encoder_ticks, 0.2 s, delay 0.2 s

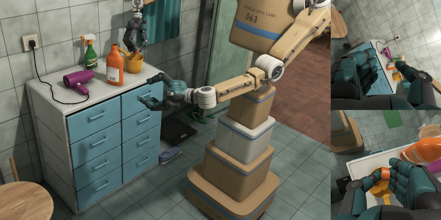R joints -25 80 69 -58 62 153, 303 -682 989, 32 34 -88, 92 -34 21, 17, tips 0 -24 180, 43 19 184, 14 19 184, -14 19 184, -43 19 184. L joints 45 -3 42 81 -61 65, 678 -144 1068, 25 -94 -23, -38 -32 87, 54, tips 0 42 180, 43 -38 184, 14 -38 184, -14 -38 184, -43 -38 184. Torso joints 682. Camera 1528 739 1792, -61 -57 -55, -71 70 6
1769,2956,2835,1386,2751,3786,17,0,-24,180,43,19,184,14,19,184,-14,19,184,-43,19,184,2566,2015,2523,2965,1358,2783,54,0,42,180,43,-38,184,14,-38,184,-14,-38,184,-43,-38,184,682

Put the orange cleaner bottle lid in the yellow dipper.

1793,2951,2817,1297,2766,3802,2,0,-12,176,43,11,181,14,11,181,-14,11,181,-43,11,181,2565,2015,2523,2966,1357,2783,54,0,42,180,43,-38,183,14,-38,183,-14,-39,184,-43,-38,183,682
